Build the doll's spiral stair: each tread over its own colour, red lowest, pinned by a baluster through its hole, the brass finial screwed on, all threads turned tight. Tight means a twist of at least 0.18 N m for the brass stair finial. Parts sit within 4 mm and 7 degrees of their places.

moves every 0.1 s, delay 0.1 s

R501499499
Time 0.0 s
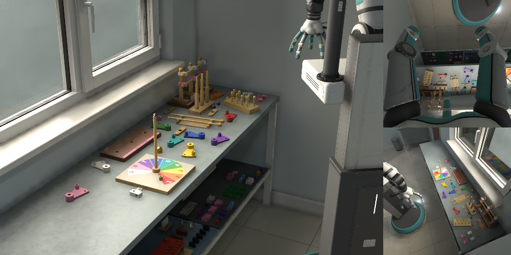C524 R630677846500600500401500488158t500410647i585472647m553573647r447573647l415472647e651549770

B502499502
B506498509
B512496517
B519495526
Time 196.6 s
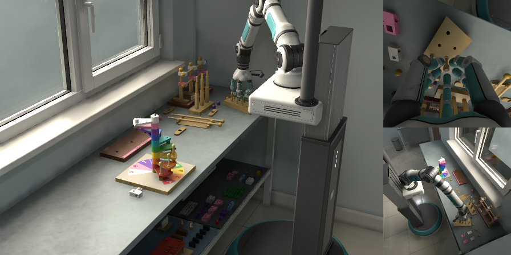C524 R564764936500600500410500455023t500480647i518495647m511515647r488516647l481494647e582626869

Rt500506500i494502500m496495500r503496500l506501500
R500499499t500505500i494502499m496495499r503496500l506501500
Rt500506500i494502499m496494499r503496500l506502500
Rt500506499i498501499m499498499r503496499l502501499
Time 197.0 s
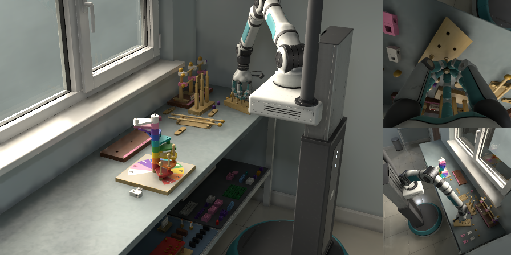C524 R564764936500600500410500456011t500486647i512496647m507510648r491512647l486495648e582626869

R500498499t500500499i499500499r503495500
R501492499t500504498i494501497m496494497r503496498l507502497
R500483498t500507496i489503495m493490494r505493495l512503495
R498474493t500511494i485505492m490487491r507490492l515505492
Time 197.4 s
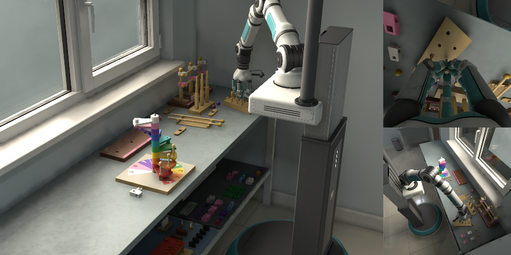C524 R564761935500600500410500456009t500487647i512496647m507510648r492510647l487496648e582623868

R494468485500501500500t500511494l515505491
R488468473500503500500
R483472462500503500500
R480476456500503500500
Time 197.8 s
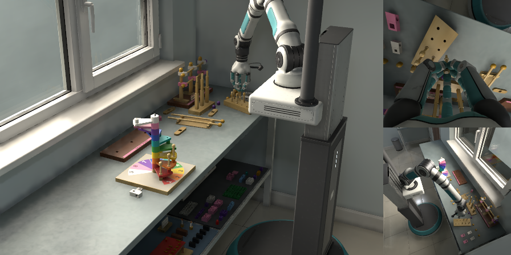C524 R559748925500600500409500458009t500487647i511497647m506510648r492510647l487496648e581611858

R479478455499503500500
R479480454499503501500
R479482453499504501500
R479484453500504500500
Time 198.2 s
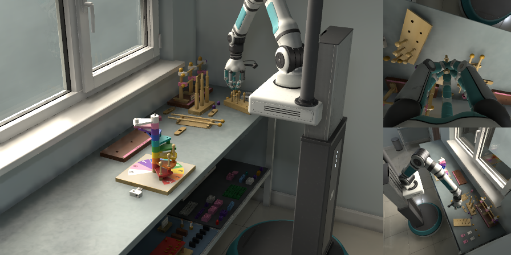C524 R550739905499600500407499463009t500487647i511497647m506510648r492510647l487496648e578599844

R479485454500503500500
R478486453499503501500
R478487452499503501500m492487491r508490492l515503491
R479488453499503501500
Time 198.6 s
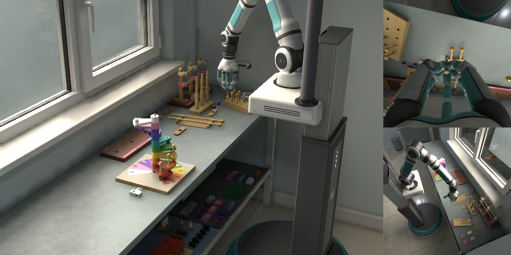C524 R540734884499600500405499468008t500487647i511497647m506510648r493510647l487496648e577592831

R479488453499503501500
R478489453
R478490453499501500500
R478491452499501500500
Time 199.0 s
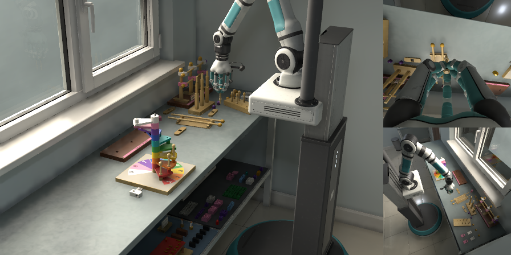C524 R530729863499600500404499471008t500487647i511497647m506509647r493510646l487496647e577587819

R478492452499501501500
R478492453
R478493453
R478494453499500501500
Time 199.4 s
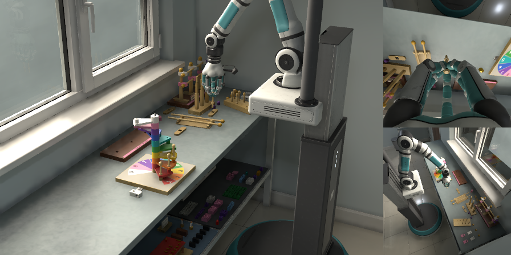C524 R520726842498600500404498472008t500487647i511497647m506509647r493510646l487496647e577585809

R478494453
R477495453
R477496453499499501500
R477496452
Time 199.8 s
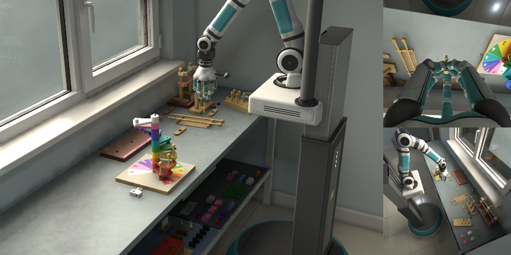C524 R510724821497600500404498471008t500487647i511497647m506509647r493510646l487496647e575584802

R477497452499499501500
R476498453
R476499453499499501500
R476500453
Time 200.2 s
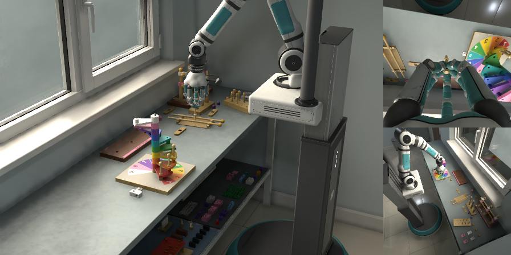C524 R500723800497600500405497470008t500487647i511497647m506509647r493510646l487496647e571585796

R477501453
R476502453499499501500
R476504454
R478506457
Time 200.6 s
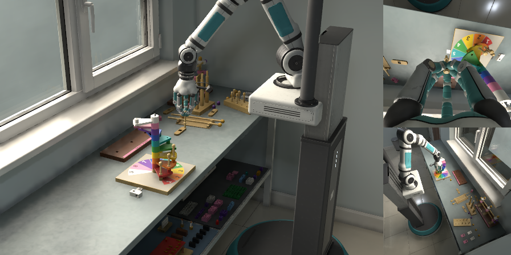C524 R489725779496600500405496469008t500487647i511497647m506509647r493510646l487496647e562589789

R479507460499499500500
R482508468t500509495i486505491m492487491r507490493l514503492
R487509477
R492507486499500501500
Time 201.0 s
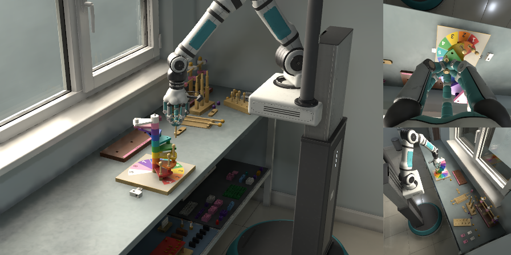C524 R481729765497600500405497469008t500487647i511497647m506509647r493510646l487496647e554594783

R495505493
R498503498
R501501500
hold
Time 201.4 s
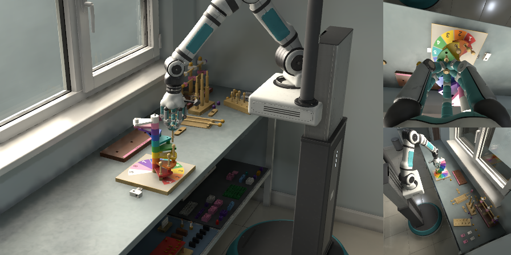C524 R479730763496600499405496469008t500487647i511497647m506509647r493510646l487496647e552596782

hold
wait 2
R502499502
hold
hold
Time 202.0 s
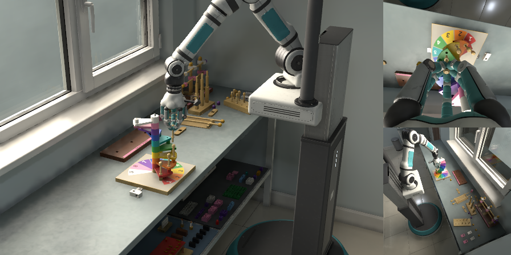C524 R479730763496600499405496469008t500487647i511497647m506509647r493510646l487496647e552596782

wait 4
R501500500
R501502500500500499500
R501504499500500498500
R501504499500500498500
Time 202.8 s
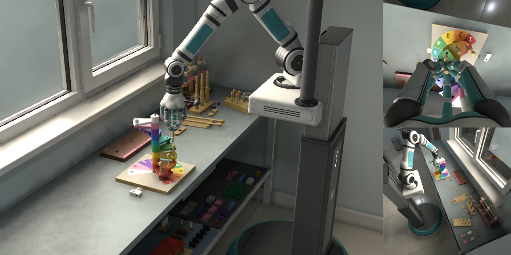C524 R479732763498600499405498469008t500487647i511497647m506509647r493510646l487496647e551597782

R501504500
R501505500
R501505500
R501504500
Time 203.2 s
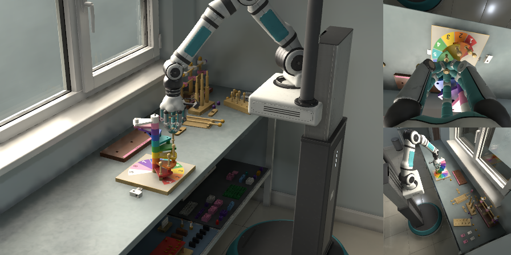C524 R479734763499600499405498469008t500487647i511497647m506509647r493510646l487496647e549598781

R501504501
R501504501
R501504501
R502503500
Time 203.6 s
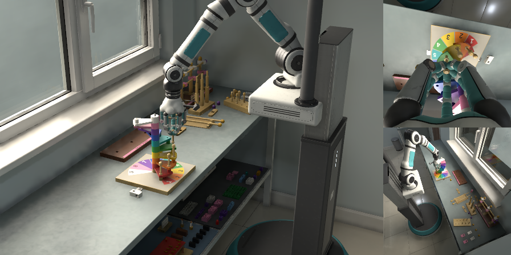C524 R479736763499600499405498469008t500487647i511497647m506509647r493510646l487496647e548599781

R502503500
R501504500
R501504500
R501504501
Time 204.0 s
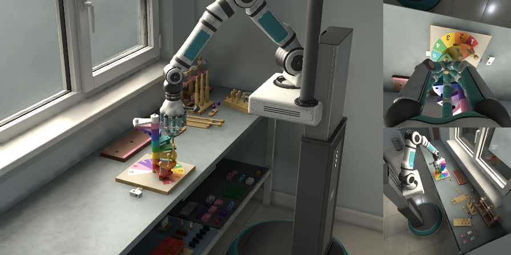C524 R479738762499600499405498469008t500487647i511497647m506509647r493510646l487496647e547600780

R502504501
R502504500i485504491m492486491
R501503500
R501502500
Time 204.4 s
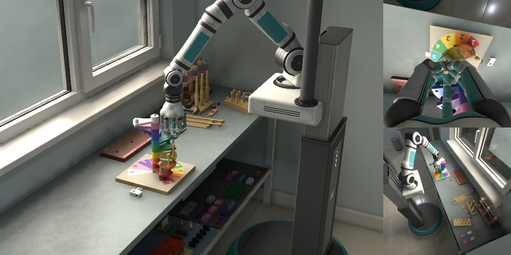C524 R479741762499600499405498469008t500487647i511497647m506509647r493510646l487496647e546601780

hold
hold
Rt500508496i487504492m493488492r506492494l512502494
Rt500503499i495502497m497495497r503497498l505501498
Rt500499500i501500500m500501500r500501500l499500500
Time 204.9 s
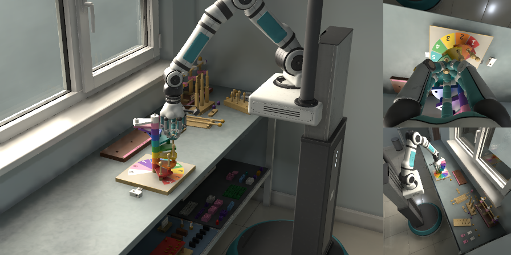C524 R479741762499600499405498469009t500487647i511496647m506509647r492510646l487496648e545601780

hold
Rm500501500r500501500
R501498500t500499499i500500499m501500499r499500499l500500499
R502492501t500498499i502499499m501501499r499501499l498499499
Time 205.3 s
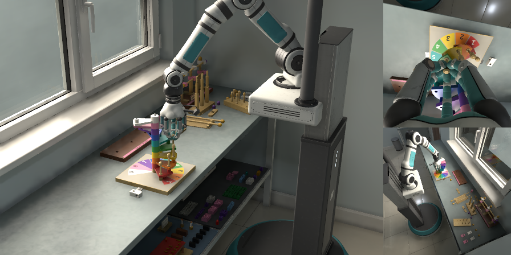C524 R479741762499600499405498469012t500485647i513496647m507511648r491512647l485495648e546601780

R503484502t500494499i507497499m504505499r497504499l494498499
R509479509t500492500i510496499m506508499r495507500l492497499
R515479517t500490500i511496500m507510500r493509501l491497500
R522484531t500492500i509497501m506508500r494508501l492497500
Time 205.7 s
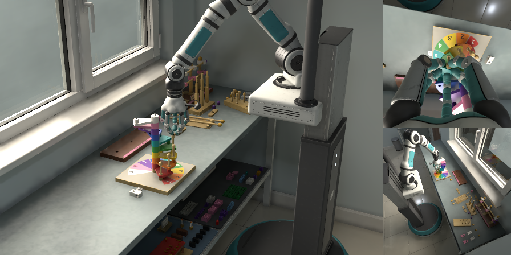C524 R483733766498600499405498469028t500477646i521493646m512518646r487518646l478493646e552596783

R526490543500501500500r497505500
R527495548r499502500l498499500
R526498549500502499500i501500500
R526500549
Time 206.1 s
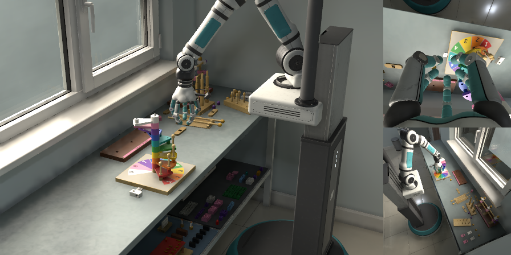C524 R494731786499600498405498470039t500472646i526491647m516522646r484522646l474491647e560590792

R526501549501502500500
R526502549
R525502550501501500500
R525503550501502500500
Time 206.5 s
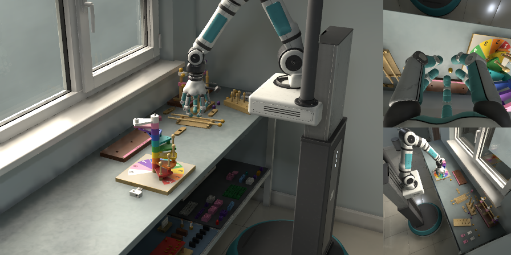C524 R504732808498600499404498472039t500472646i526491647m516522646r484522646l474491647e566588800

R525503550
R525504550500502499500
R524504550
R524505550501502500500
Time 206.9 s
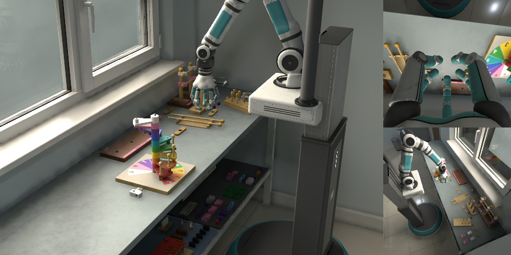C524 R515734829499600498403498475039t500472646i526491647m516522646r484522646l474491647e569587808

R525505550
R525505550501501499500
R524505550
R524505551
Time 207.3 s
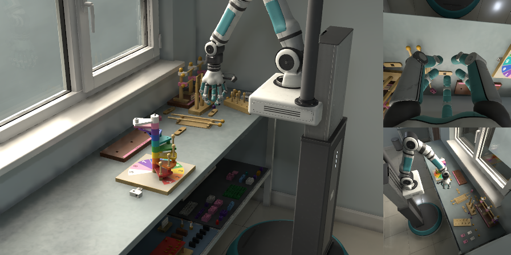C524 R525736851499600498403499477039t500472646i526491647m516522646r484522646l474491647e571589818

R524506551
R524506550
R523506550501499500500
R523506550501498500500
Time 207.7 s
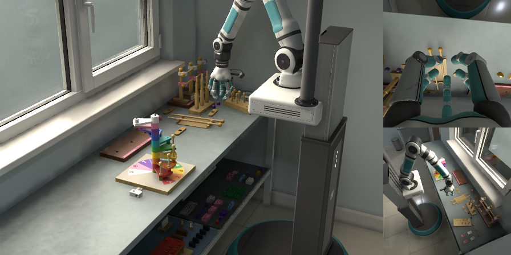C524 R535739873499600498403498476039t500472646i526491647m516522646r484522646l474491647e573592829

R523507550501497499500
R523507550501497499500
R523507550501498500500
R524507550501497500500
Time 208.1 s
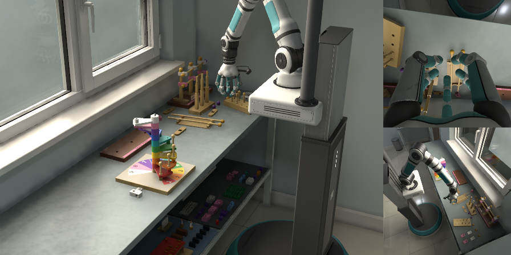C524 R545742895499600498404499472039t500472646i526491647m516522646r484522646l474491647e575598842

R524508549501497500500
R523508549501497500500
R523509548501497500500
R523510548501497500500
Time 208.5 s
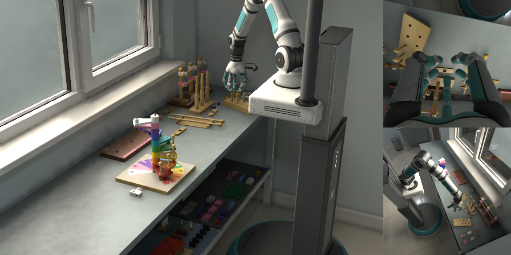C524 R555746917499600499405499468039t500472646i526491647m516522646r484522646l474491647e579607854

R523510547501497499500
R522511545501497499500
R521512542501497500500
R517512534
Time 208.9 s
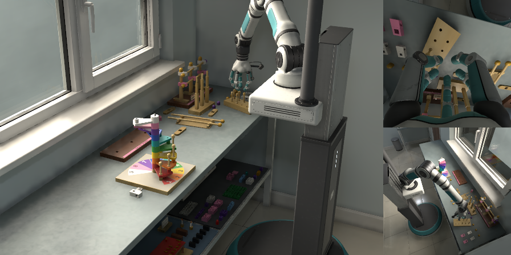C524 R565752937500600499407499463039t500472646i526491647m516522646r484522646l474491647e583619866

R512511525501499500500
R507509514
R504507506
R502503502
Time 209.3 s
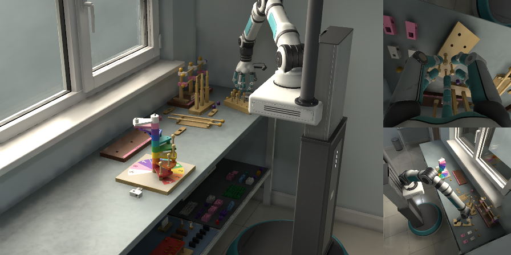C524 R569756945500600499407499462039t500472646i526491647m516522646r484522646l474491647e585626870

hold
hold
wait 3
R499499497
hold
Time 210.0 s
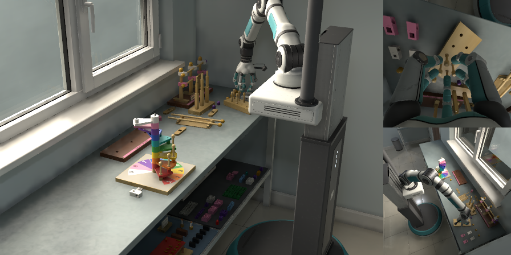C524 R569757945500600499407499462039t500472646i526491647m516522646r484522646l474491647e585626870

hold
hold
R500502499501499500500t500503500i497501500m498498500r502497500l503501500
R499506499t500504500i495502500m498496500r503496500l504502500
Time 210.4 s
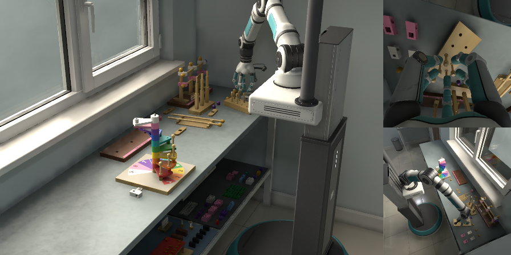C524 R568757945500600500408500462038t500473646i526492647m516522646r484522647l474491647e585626870

R499511499t500504500m498496500l505502500
R499513500t500504500i495502500m497496500r503496500l505502500
R500512500t500504500i495502500m497496500r503496500l505502500
R500508499t500504500i495502500m497496500r503496500l505502500
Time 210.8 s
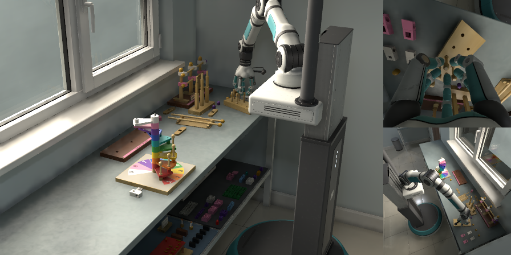C524 R568763945500600500408500461027t500478646i520494647m513517647r488517647l480494647e584630872

R500503499t500504500i494502500m497496500r503496500l505502500
Rt500504500i494502500m497496500r503496500l505501500
Rt500504500i494502500m497496500r503496500l505501500
Rt500504501i494502500m497496500r503495500l506502500
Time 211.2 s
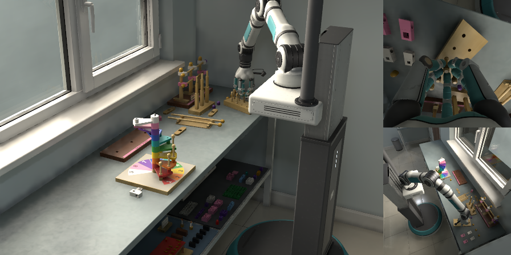C524 R568764945500600500408500461018t500483646i514496647m510514647r490513647l485495647e584631873

Rt500504500i494502499m497496499r503495499l506502499
R501498499t500505500i499500499m497496500r503495500l501500499
R501492498t500501499m497496499r501499499
R500483497t500503498i492502496m498497498r503496497l507502497
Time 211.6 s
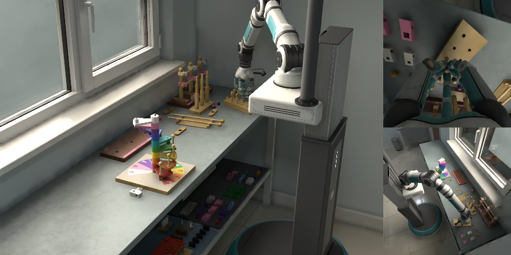C524 R568763945500600500408500461011t500486648i513496648m507510648r492510648l486496648e584630872

R498474491t500507496i487504494m495494495r506492494l512504495
R496470482t500510495i484505492m493491493r508489492l516505492
R491471468i484505491m493490492r508488492l515505491
R487476456500501500500
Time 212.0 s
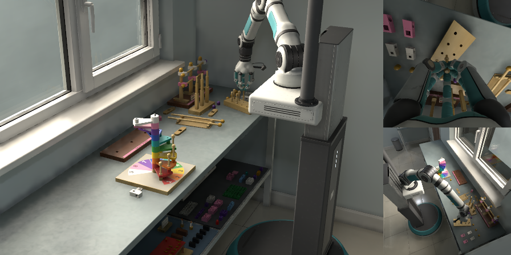C524 R566751937500600501408500461009t500487647i511497648m507510646r493510647l488496648e584618865

R485481450
R484484450
R483485450499500500500
R482486450
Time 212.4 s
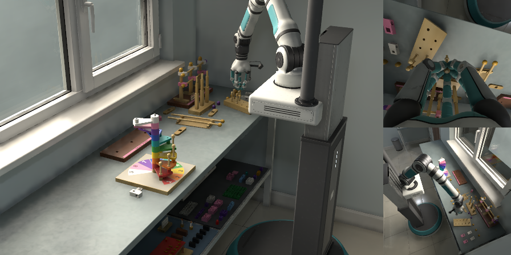C524 R558744916500600501407500462009t500487647i511497648m507510646r493510647l488496647e581605852

R481487450
R481488450
R481488450499499501500
R480488450498498501500
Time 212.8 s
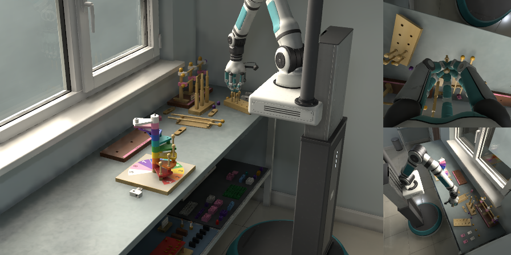C524 R550739894500600501408500462009t500487647i511497648m507510646r493510647l488497647e578595839

R479489451498498501500
R478490452499497500500
R478490452499496500500
R478490452499496501500
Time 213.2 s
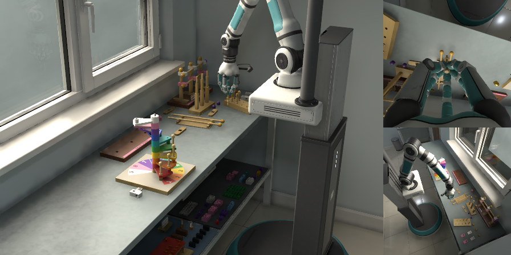C524 R540735873500600499409499458009t500487647i511497648m507510646r493510647l488497647e577589826

R477490452499495501500
R477490452499495501500
R476491453499494501500
R475491453499494501500
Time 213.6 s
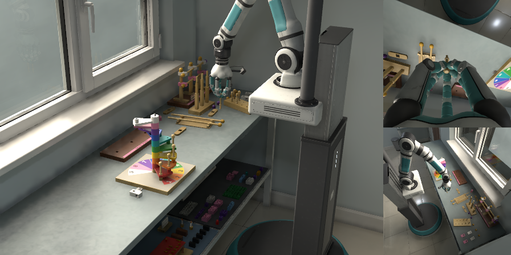C524 R529731852499600499413499451009t500487647i511497648m507510646r493510647l488497647e577586814

R474491453499493501500
R474492453499493501500
R473492454499493501500
R473492455499493501500
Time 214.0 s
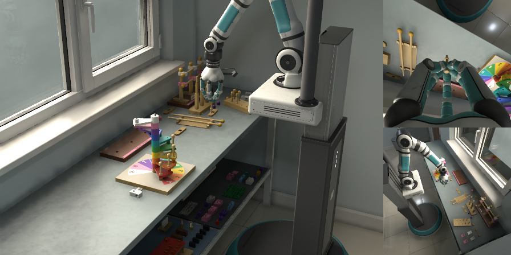C524 R518727831498600499418498442009t500487647i511497648m507510646r493510647l488497647e576584806

R472492455499493501500
R471492455498493501500
R470493455498494501500
R471494455499495500500
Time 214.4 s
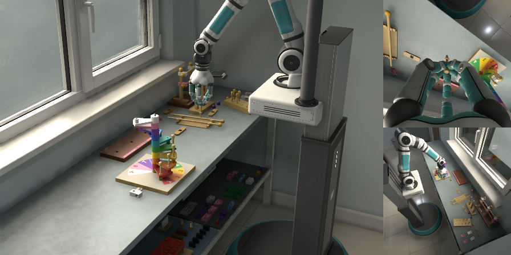C524 R505724811498600498425497434009t500487647i511497648m507510646r493510647l488497647e573585800

R470494456499495500500
R469494457499495501500
R468495457499495501500
R469496457499496501500
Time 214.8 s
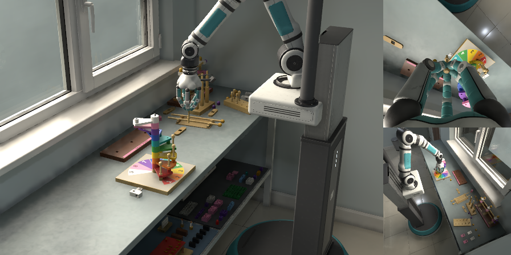C524 R492722791498600498430497429009t500487647i511497648m507510646r493510647l488497647e565588794

R469497459499496501500
R471499463499497501500
R476502470499498501500
R482503478499498501500
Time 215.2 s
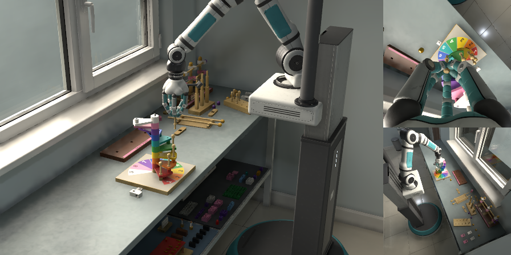C524 R479722775498600498433497426009t500487647i511497648m507510646r493510647l488497647e557592788

R489504486
R494504493
R499502498500500500500
R501500500
